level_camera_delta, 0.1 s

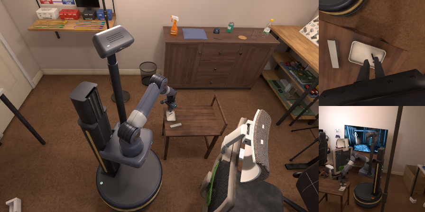R 138 1206 1050, 1 100 0, -63 0 78, 15. Base. Camera 1783, 3 74 67, 100 -4 0

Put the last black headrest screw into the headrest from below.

R510526507500501500497 B500500500
